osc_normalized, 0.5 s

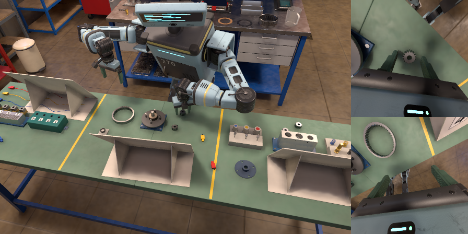R 387 -258 176, 1 0 -100, 0 -100 0, 110. L 312 147 24, -12 -10 -99, -65 76 0, 60. Base. Camera 1221 633 1055, -60 -35 -72, -48 88 -3

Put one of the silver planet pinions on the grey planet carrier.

[0.000, 0.000, 0.000, 0.000, 0.000, 0.000, -1.00, -0.004, -0.005, -0.041, 0.000, 0.001, -0.003, -0.10, 0.000, 0.000, 0.000]
